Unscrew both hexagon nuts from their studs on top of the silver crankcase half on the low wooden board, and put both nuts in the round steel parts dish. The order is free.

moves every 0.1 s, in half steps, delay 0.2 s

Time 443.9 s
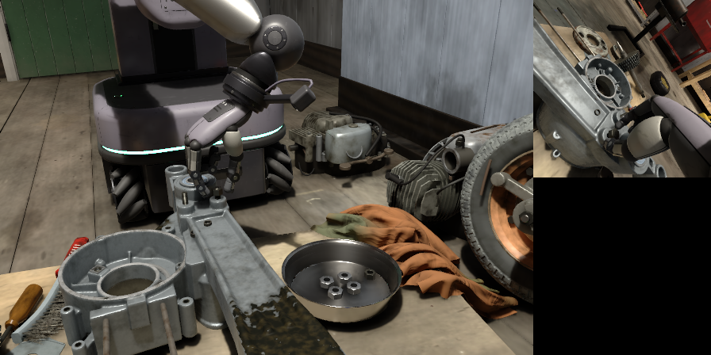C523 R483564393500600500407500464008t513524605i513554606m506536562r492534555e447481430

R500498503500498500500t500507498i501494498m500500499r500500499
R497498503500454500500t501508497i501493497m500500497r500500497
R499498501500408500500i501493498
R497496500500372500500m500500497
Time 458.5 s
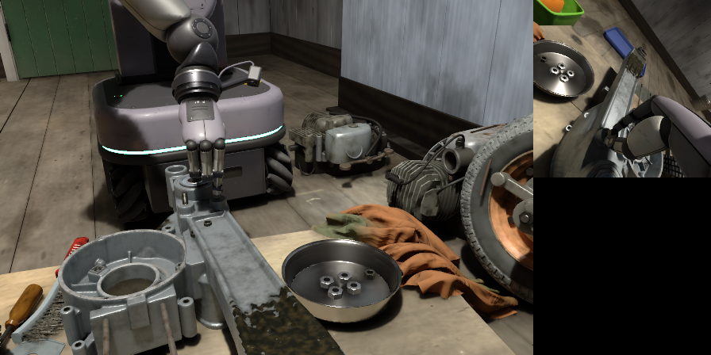C523 R483563393500600500535500406003t514527605i513550606m505537555r492535550e422466427

R499498496500350500500i501491497m500500499r500500499
R499498496500352500500e534502500
R500498497500352500500r500501499
R500498497500350500500
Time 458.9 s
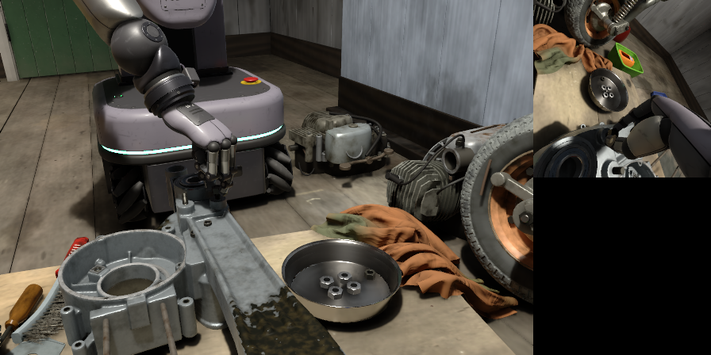C523 R483563393500600500592500462003t514528605i513549606m505537555r492535549e421463427

R503498497500356500500
R500498497499386501500
R500498500499432501500t499506498i501494498
R499498499500506500500t499502499i500498499
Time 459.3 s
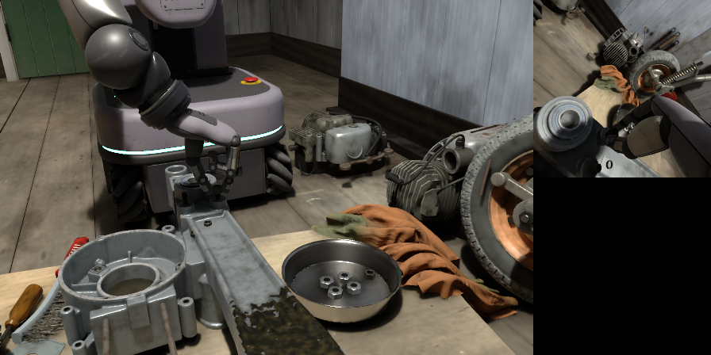C523 R483563393500600500592500538003t514528605i513550606m505537555r492536549e429471426

R500498500500574500500t500498500i500500499e472456505
R500498500500624500500t500497501i500501500
R500496500500644500500t501496500i500502500
R499498501500652500500t501496500i500503500
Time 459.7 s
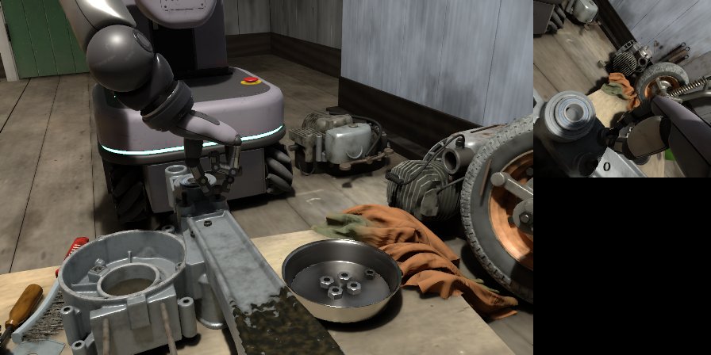C523 R483563393500600500598500520005t513526605i513552606m505537555r492536549e427468426

R497498503500652500500
R497498503501652501500
R496498501500650503500t500501500i500501500m500499502r500499502e490524493
R496498501500650503500t499501500m500498503r500499504
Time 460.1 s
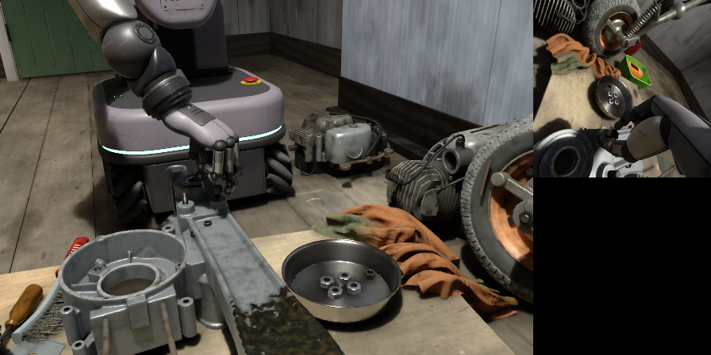C523 R483563393501600501580500440010t514523605i513554606m505537555r492536549e419464427

R496498501499650501500m500500506r500498505
R497498503499652501500r500499504
R500498500497652503500r500499503
R501498501499652504500m500500502
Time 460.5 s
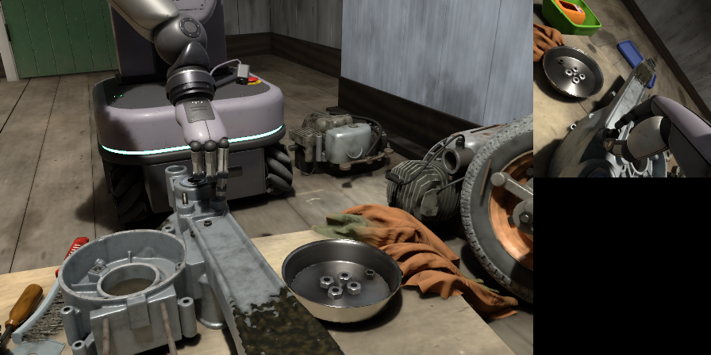C523 R483563393501600501510501401009t513524605i513555606m505536560r492534554e425468426

R501498501500650503500
R500498503499650501500
R500498503499644501500m500500501
R499500504500604503500
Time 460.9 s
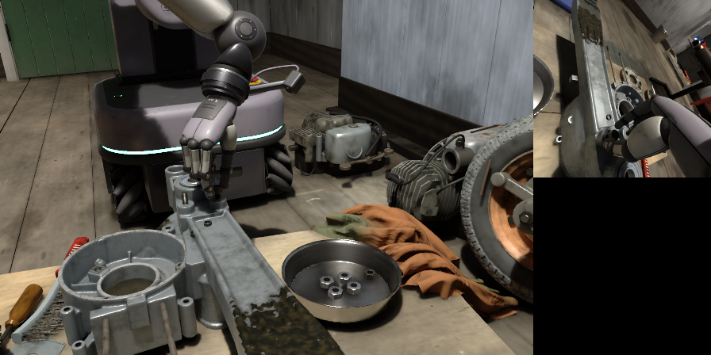C523 R483563393501600500433501426009t513524605i513555606m505536562r492534555e439475428

R501498504501560501500
R500498503
hold
hold
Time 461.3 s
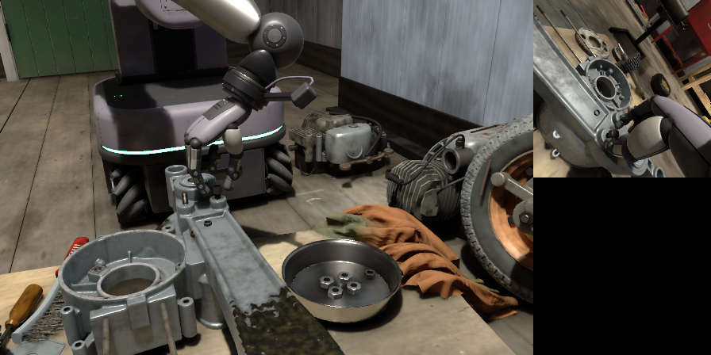C523 R483563393500600500407500463009t513524605i513555606m505536562r492534555e446482429

hold
R500500500500504500500t500505500i500494500
R500500500500508500500
R499500501t499505500
R499498501499494499500t500504499i501495499
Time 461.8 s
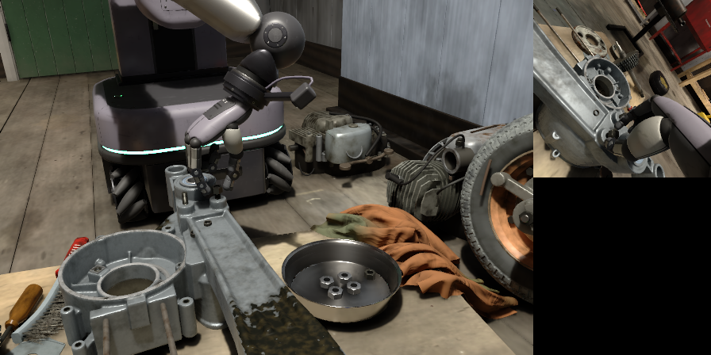C523 R483563393500600501406500465004t513527605i513551606m505536562r492534555e446482429

R499498501499452499500t500507497i501492497m500500498r500500498
R499498501500408500500m500500497e452458485
R497498503500374500500t500508498i501492498r500500497
R497498503500358500500m500500497
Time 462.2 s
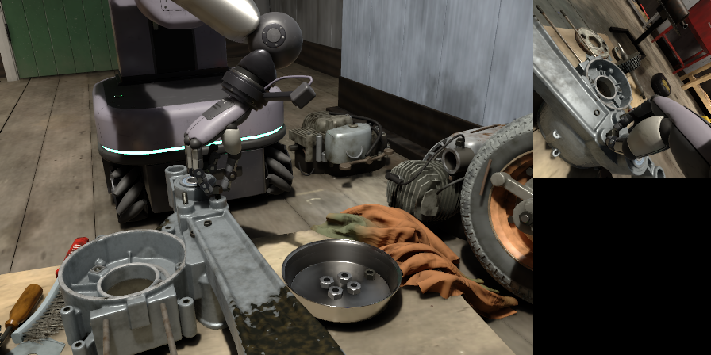C523 R483563393500600500414500449003t513527604i513549605m505536561r492534554e443479428

R497498503500352500500r500500498
R499498501500352500500t500509498m500500497r500500498
R499498501500352500500
R497498500500352500500m500500497r500501498
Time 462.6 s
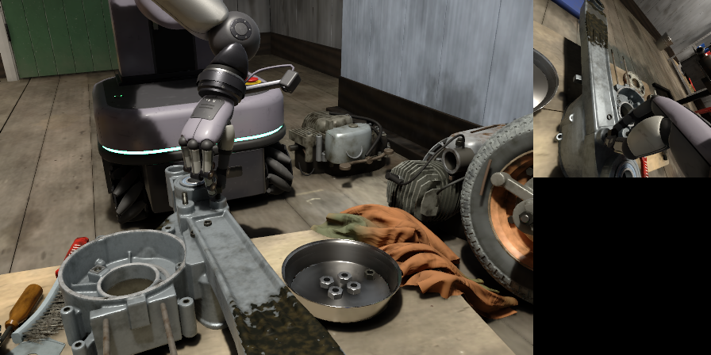C523 R483563393500600500475500403003t514528605i513549606m506536558r492534551e431470426

R497498500500350500500t499507498i501493498
R499498499500350500500t499506498i501495498m500501499
R499498499500350500500t499504498m500500501
R499498496499350499500t499503499i501495498m500500502r500500501
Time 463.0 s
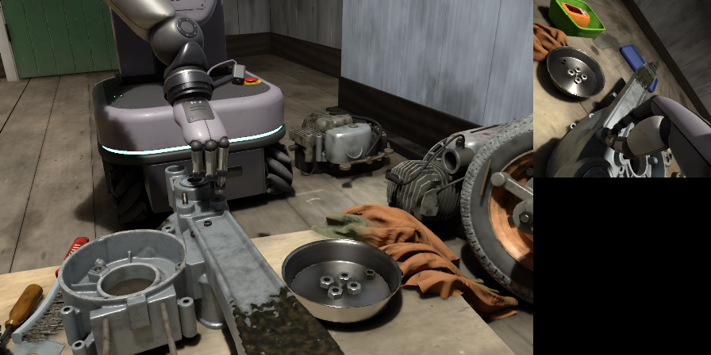C523 R483563393500600501554501416003t514528605i513550606m506537555r492535549e419465427

R499498496499352499500t499507499i501492498
R500498497499352499500t499508498m500501500r500501500
R500498497500352500500i501492498m500500499e561544494
R500498497499358501500m500500498r500501499
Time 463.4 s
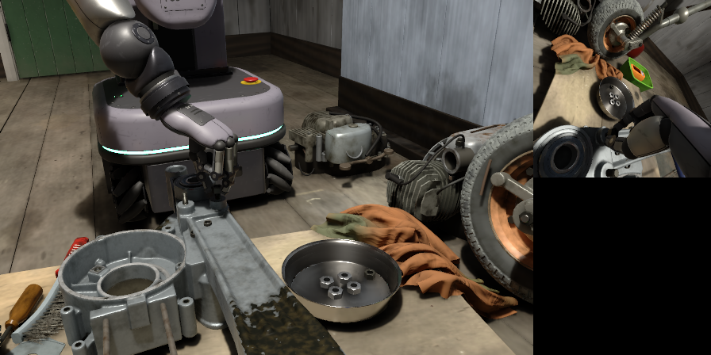C523 R483563393501600500598499482003t514528605i513549606m506537557r492535550e423464427

R500498500500386503500t499507498i501493498
Rt499504499i501495499
R500498500500506500500t500501500i501498500m500500501
R500498500500574500500t500499500i500500499
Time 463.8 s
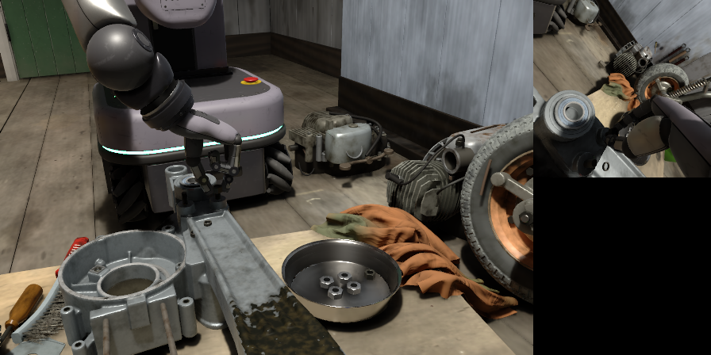C523 R483563393500600500588500547003t514529605i513551606m506537555r492536549e432472426

R499498501500622500500t500498500i500501499
R499498501500644500500t500496500i499503500
R497498503500650500500t500496500i499504500
R497498503500652500500
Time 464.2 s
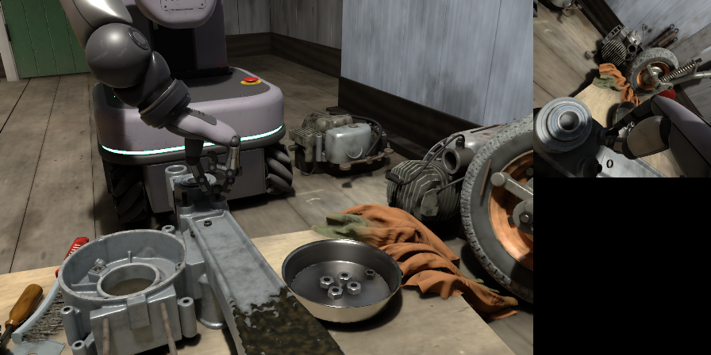C523 R483563393500600500600500499007t513526605i513553606m506537556r492536549e425465427

R497498503501652501500e452518494
R496498501500652503500t500501500m500500502r500499503
R496498501500650503500m500499503r500499504
R496498501497650503500i500499500m500499503r500499504
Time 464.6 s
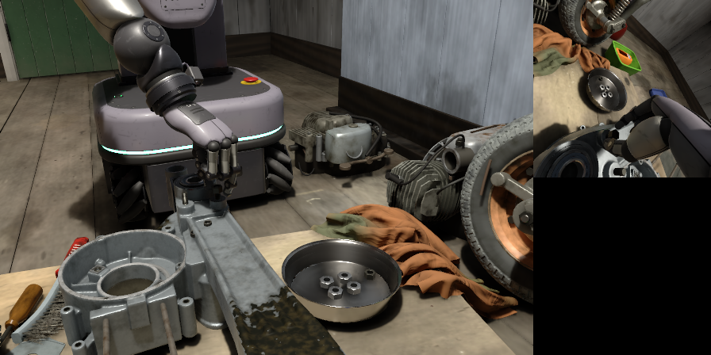C523 R483563393501600501566500425010t513523605i512555606m506537556r492535550e418465427

R499498501497650503500t499500500m500499503r500499503
R499498501497652503500r500499502
R500498500499652501500m499500502e590546507
R500498500499652501500r500500501
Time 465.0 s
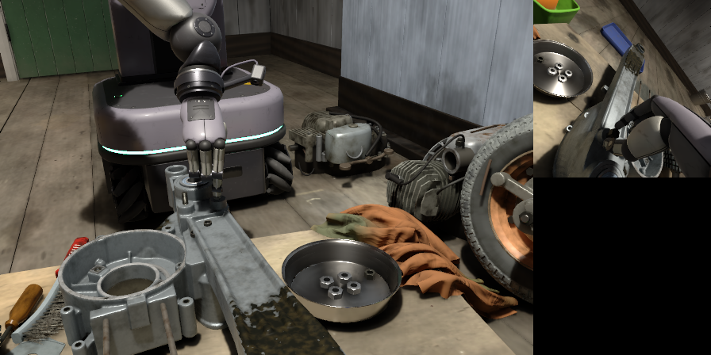C523 R483563393501600501489501401009t513524605i512555606m506536560r492534554e428470426

R500498500499650501500m500501501
R500498503500642503500m500501501
R500498506501604501500m500501501
R500498506501560501500
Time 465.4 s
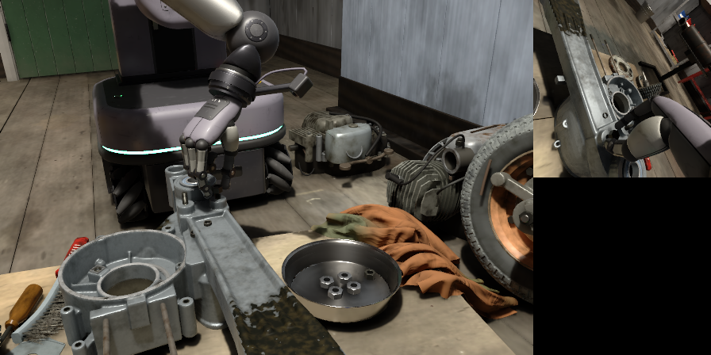C523 R483563393500600500419500441009t513524605i512555606m505536561r492534555e441479428

hold
hold
hold
hold
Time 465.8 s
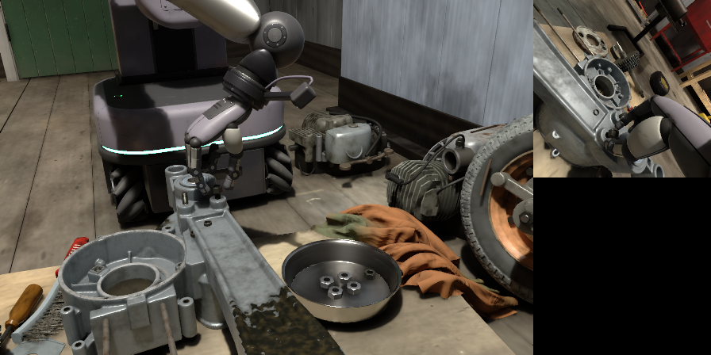C523 R483563393500600501407500464009t513524605i512555606m505537562r492534555e445483429

R500498500500510500500t500503499i500497499
R500498500500520500500t500507498i501492498m500500499r500500499
Rt500504500i501495500m500500501r500500501
R499498501499502499500t500503500i500499500m500500501
R499498501499454499500t500501499i500498499m500500501r499500500
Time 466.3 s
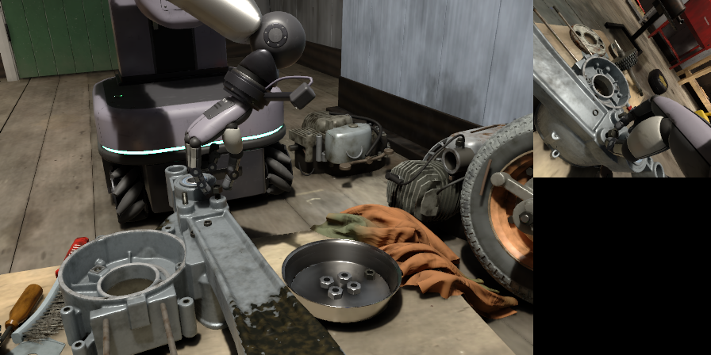C523 R483563393500600501405500470004t513527604i513551605m505537562r492534555e446484429

R499500501499408499500t501505498i501494498m500500497r500500497
R499498501499372501500
R499498501499356501500t501506499
R499498501500350500500m500500497r500500498
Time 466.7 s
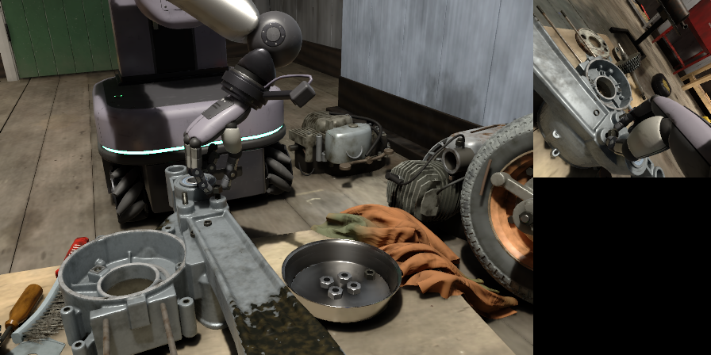C523 R483563393501600500416500446004t513527604i513550605m505537561r491534554e441478428

R499498501501348501500r500500498e405454489
R499498501501348501500t500507498m500500497r500500498
R499498501500348500500
R497498500500350500500t499506498m500500497r500501498
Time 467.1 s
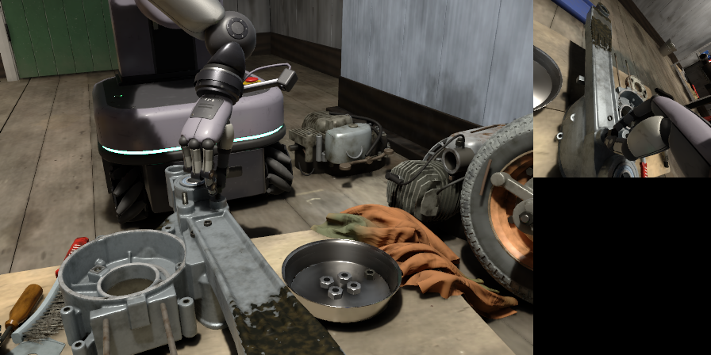C523 R483563393500600500482500402004t514527604i513549605m505537558r492534551e427470426

R499498499500350500500
R500500497500348500500
R501498496499348499500
R501498496499348499500i501493498r500501499
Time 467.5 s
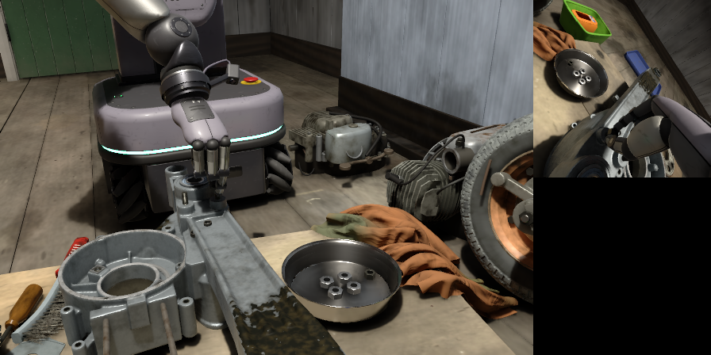C523 R483563393499600500560501420003t514528604i513551605m505537555r492535549e418465427

R500496497501350499500
R500496497500350500500
R500498497501356501500
R500498500501386501500
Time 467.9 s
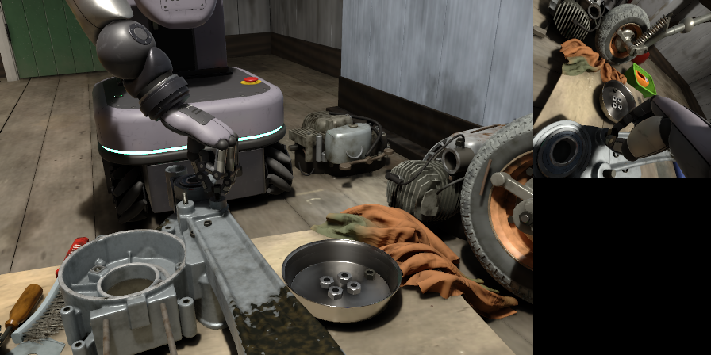C523 R483563393501600500600499491003t514527604i513550605m505537554r492536548e426465427

R500498500501430501500t499504499i501496499
R500498500500506500500t499501500i500498500e504494501
R500498500500574500500t500498500i500500499
R499498501499622501500t500497500i500501499
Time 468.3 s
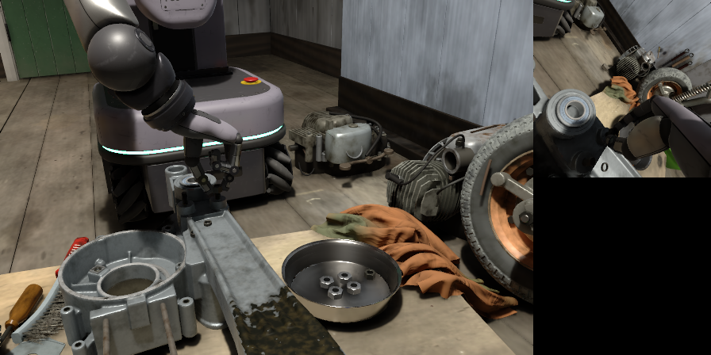C523 R483563393500600501588500548003t514528604i513551606m505537554r492536548e432472426

R499498501500644500500
R497498503500650500500i500501500
R497498503500652500500
R496498504500652503500t501500500
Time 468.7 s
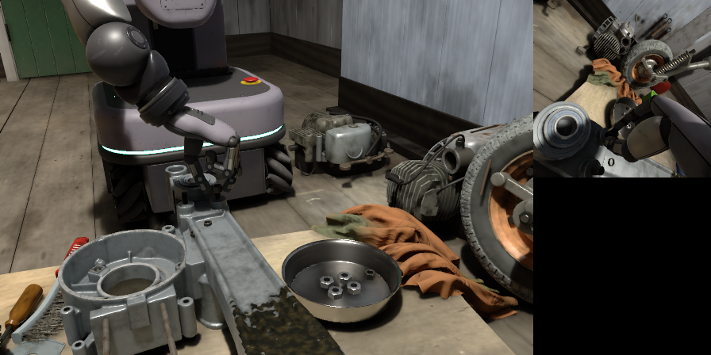C523 R483563393501600500599499489007t513525604i513552605m505537554r492536548e423463427

R497498503500652503500
R496498501500650503500t500501500i500501500m500500502r500499502e513540490
R497498500499650501500t499500500i499502500r500499504
R497498500499650501500m500500506r500499505
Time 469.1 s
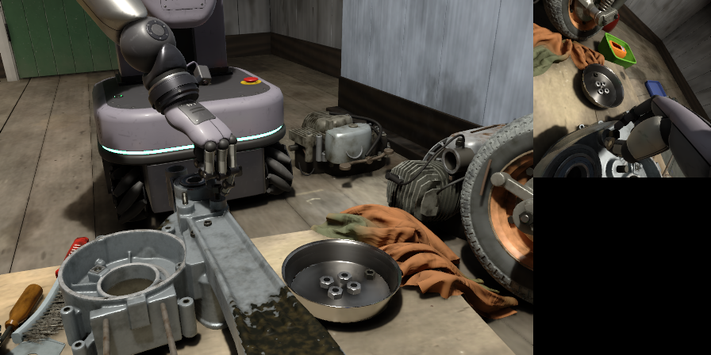C523 R483563393500600501558501419008t514525604i513553605m505537555r492536548e418467426

R500496500497652503500r500499504
R500496500497652503500m500500504r500499503e593544507
R500498503499652501500
R500498503499652501500m500500502r500500501
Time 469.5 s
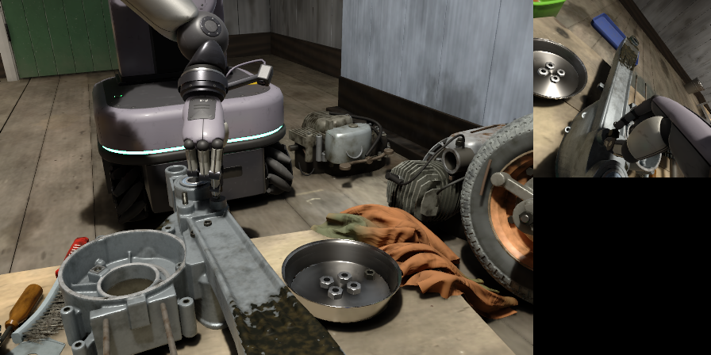C523 R483563393501600501479501402008t513525604i513555605m505537560r492534554e430473426

R500498503500642503500
R500498503500604503500
R499500504501558501500
hold
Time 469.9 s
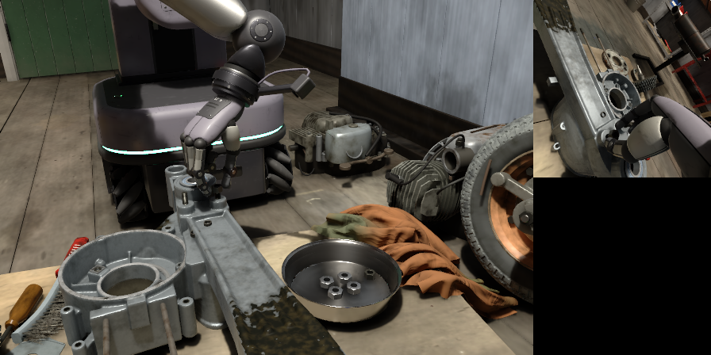C523 R483563393500600500414500448008t513525604i513555605m506536562r492534555e443482428

R500498500500506500500
R500498500
hold
hold
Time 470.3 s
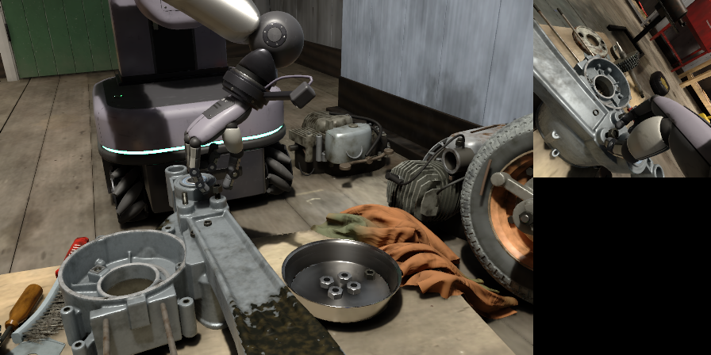C523 R483563393500600501407500464008t513525604i513555605m506537562r492534555e444484429

hold
hold
hold
Re520478509
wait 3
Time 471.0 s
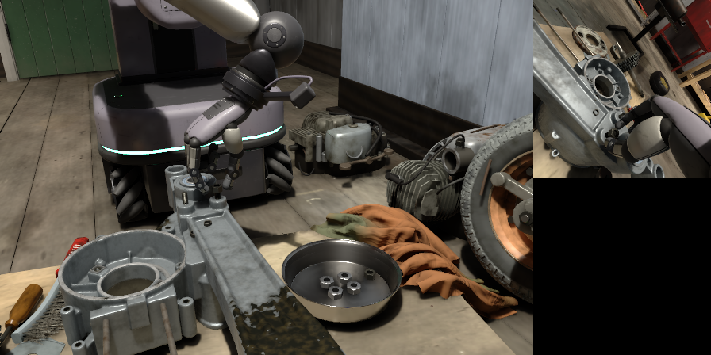C523 R483563393500600500407500463008t513525604i513555605m506537562r492534555e446482429

hold
R500498500
R500498500500502500500t499503500i500497500
R500498500500508500500i500496500
R500498500500516500500
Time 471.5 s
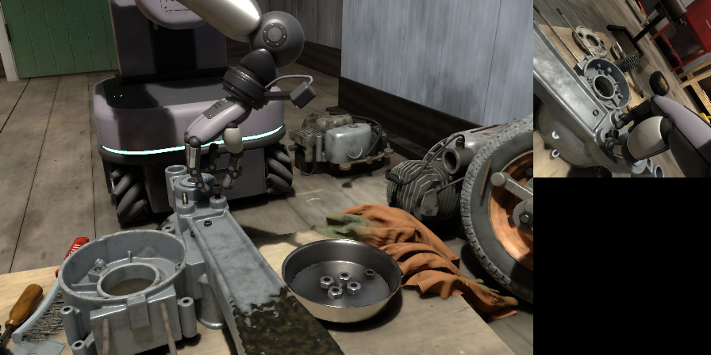C523 R483563393500600500407500464008t513525604i513554605m506537562r492534555e446481429

R500498500500512500500t500503500i500496500
R499498501500498500500t500502500i500498500
R499498501500452500500t501506498i501495498m500500498r500500498
R499498501499408499500m500500497
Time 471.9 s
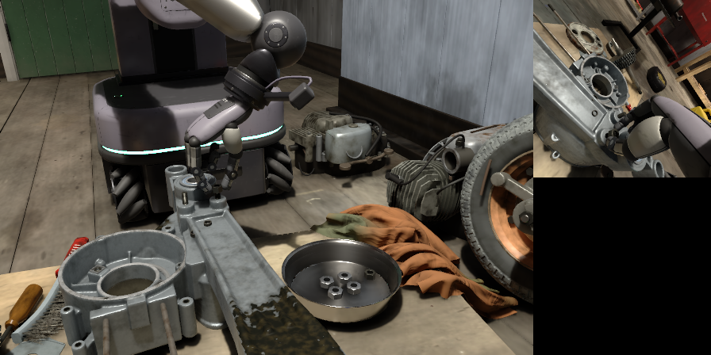C523 R483563393500600501405500469004t512527604i513551605m506537562r492534555e447482430

R499498501497372500500t501507498i501493498r500500497
R499498501500356500500i501494499m500500497
R497498503500352500500r500500498
R497498503500350500500m500500497r500500498
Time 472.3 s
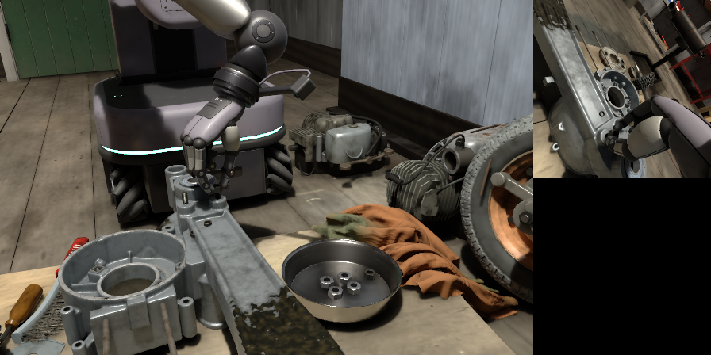C523 R483563393500600500437500422003t513527604i513549605m506537559r492534552e439473428

R499498501500350500500r500500498
R499498501500350500500
R499498499500350500500t499508498m500500498r500501498e418476499
R499498499500350500500
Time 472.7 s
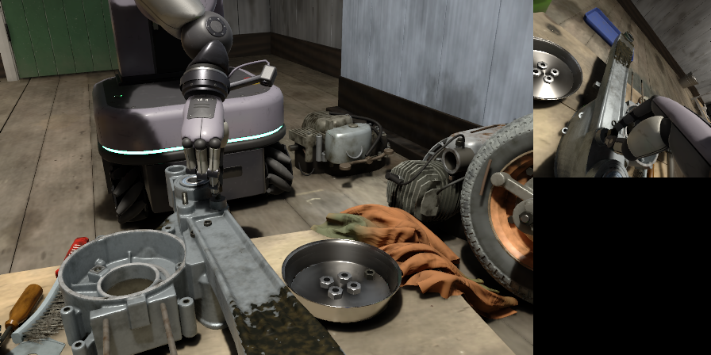C523 R483563393500600500514500401003t514527604i513549605m506537556r492534550e426465427

R499500499500350500500
R499498496500350500500
R499498496499350499500
R499498496500350500500
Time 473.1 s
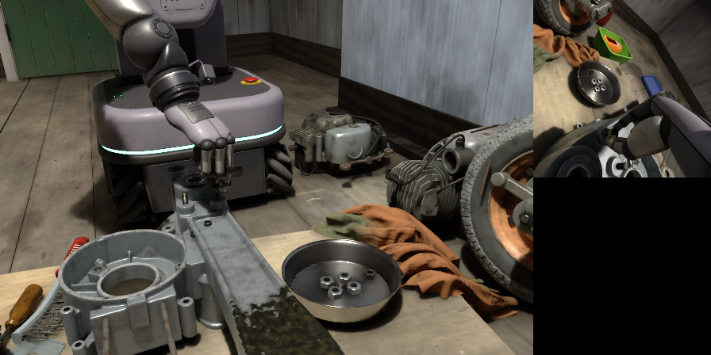C523 R483563393500600500582500443003t514528604i513550605m506537555r492535548e420462428

R500498497500350500500e552550491
R500498497499356501500
R501498499499386501500t498506498m500501499r500501500
R500500500500430500500t499504499i501495498
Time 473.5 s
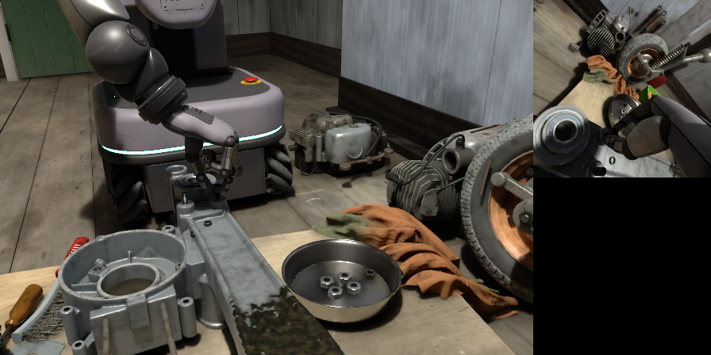C523 R483562393500600500598500522003t514528604i513550605m506537555r492535548e427468426

R500500500500506500500t499501500i500498500m500499500r499500500
R500500500500574500500t500499500i500500499m500499501r500499500
R500498500500622500500t501497500i500501500
R499498501500644500500t501496500i500503500
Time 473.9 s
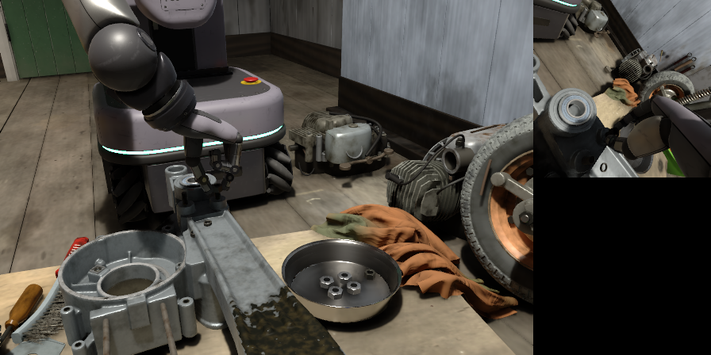C523 R483563393500600500593500536004t513528604i513552606m506537555r491535548e428471426

R497496503500650500500i500502500
R497496503500652500500t500499500
R497498503499652501500e473502498
R497498503500650503500i500501500m500500502r500500502
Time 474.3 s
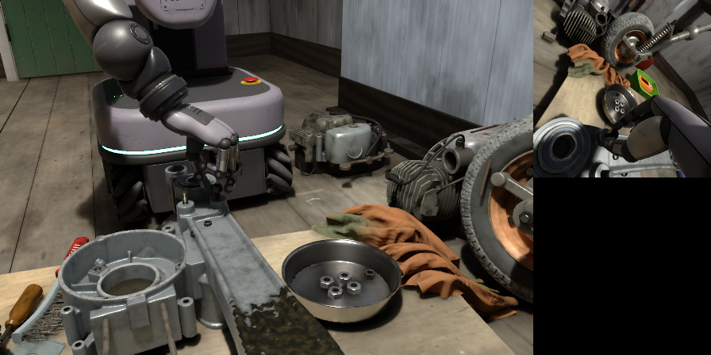C523 R483562393501600501591500458008t514524604i513554605m506537555r492535548e421463427

R496498501500650503500t499500500m500501503r500499504
R496498501500650503500m500500503r500499505e558526496
R497498500499652501500i499500500m499501503r500500504
R499500501497652503500m500500502r500500503
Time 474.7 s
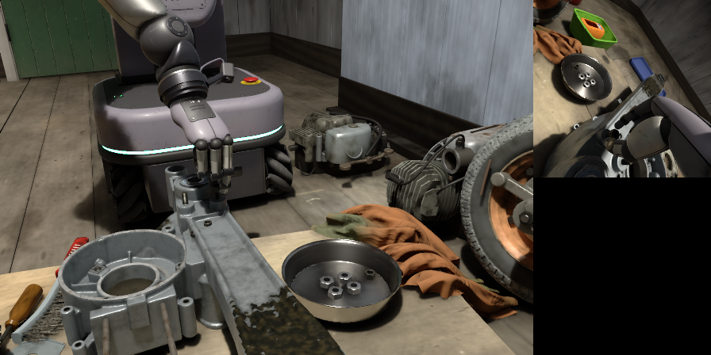C523 R483562393501600501531501405009t513524604i513555605m506537558r492534552e423465427

R500498503497652503500m500500502
R500498503500650503500m500500502
R500498503500650503500
R500498503501642501500m500500502
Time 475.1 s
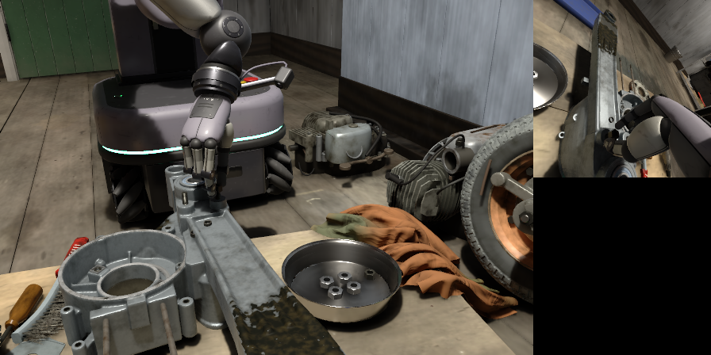C523 R483562393501600500450500414009t513524604i512555605m506537560r492534555e437472427

R500500503501604501500
R500500503500560500500
hold
R499498501
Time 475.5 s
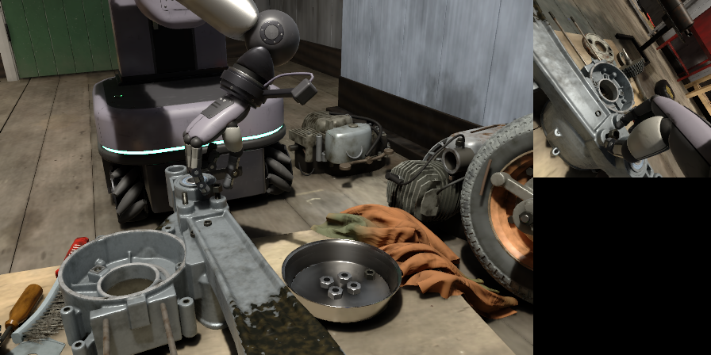C523 R483563393500600501408501461009t513524604i513555605m506537562r492534555e446480429

hold
hold
R500498500500508500500t500504500i501495500
R500498500500514500500
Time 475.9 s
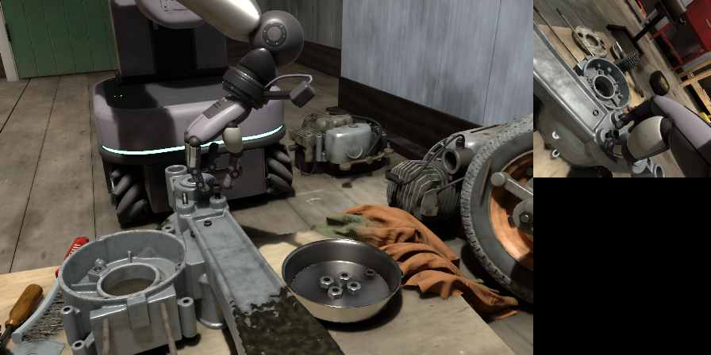C523 R483562393500600500407500464009t513524604i513555605m506537562r492534555e446481429

Rt500504500i501495500
R500498503500496500500t500501499i500498499
R499498501499454501500t500505499i500494498m500500499r500500499
R499498501499408501500t500506498i501493497m500500497r500500497
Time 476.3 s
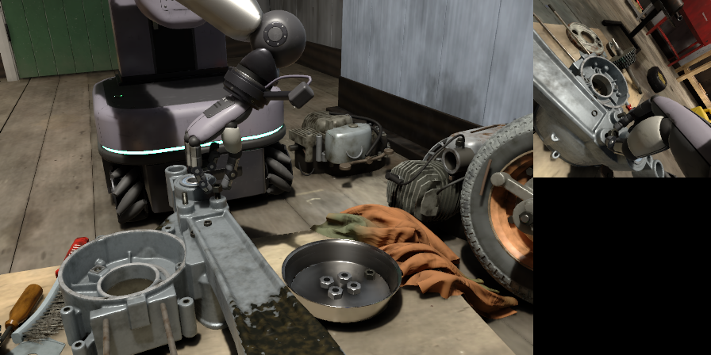C523 R483562393500600500405500469004t513527605i513551606m506537562r492534555e446482430

R499498501500372500500i501493498
R499498501500356500500t500506498m500500497
R499498501500352500500t500507498m500500497r500500498
R497498503500352500500r500500498e410452491
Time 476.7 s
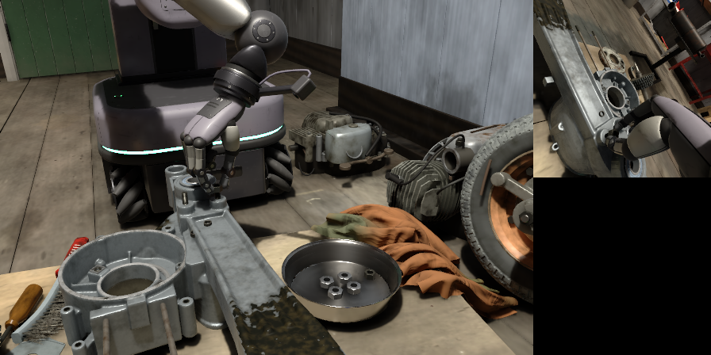C523 R483563393500600500437500422004t513527604i513549605m506537559r492534552e439473428

R499498501500350500500m500500497r500500498
R497498500500350500500
R497498500500350500500m500500498r500501498
R499498499500350500500
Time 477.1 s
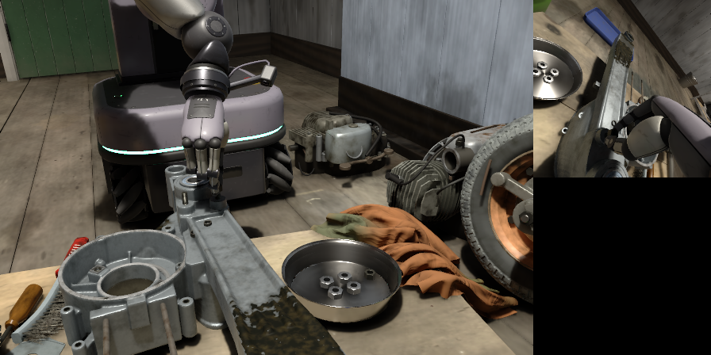C523 R483562393500600500515500401003t514527604i513549605m506537556r492534550e425466427

R499498499500350500500
R500496497500350500500
R500496497500350500500
R500496497500350500500e547522496
